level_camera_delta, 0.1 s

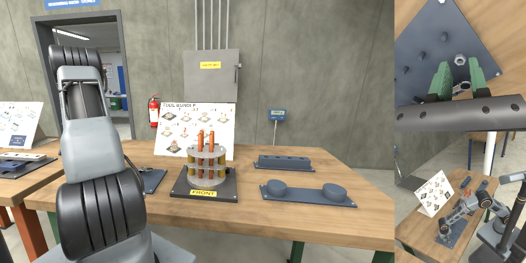R -423 343 676, 0 100 0, -80 0 60, 28. Base. Camera 392, 0 28 96, 100 1 0

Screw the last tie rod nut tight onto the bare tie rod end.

R500517499 B500500500
